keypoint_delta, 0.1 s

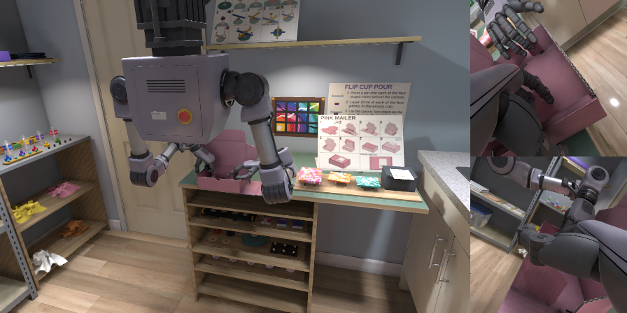R 11 585 1203, -46 89 0, -84 -43 32, 16, tips 73 70 87, 27 117 119, 5 84 126, -14 87 122, -40 102 103. L -168 588 1293, -8 100 2, -96 -8 28, 40, tips 15 -9 124, 24 -83 125, 5 -44 74, -11 -40 66, -27 -37 60. Base. Camera 1448, -1 36 93, 100 4 0

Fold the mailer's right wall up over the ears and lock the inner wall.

R500495501505502499497498502t499500500i500500500m500500500r500500500l500500500 L502503500t500499500i500500500m500500500r500500500l500500500 B500500500
